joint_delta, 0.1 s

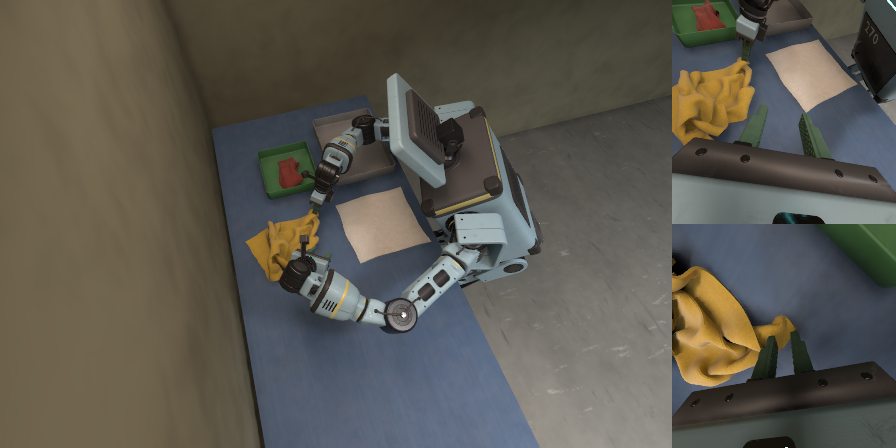R joints 111 17 -73 89 -115 92 -93, 589 -31 829, 25 9 -96, -31 -93 -17, 20. L joints 120 50 -65 72 132 -103 -74, 544 270 1004, -26 -72 -64, -94 34 1, 44. Torso joints 302. Base. Camera 430 939 2179, 5 -55 -83, -100 -3 -4

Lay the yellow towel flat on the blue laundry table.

R524498514499521522499526 B500500500
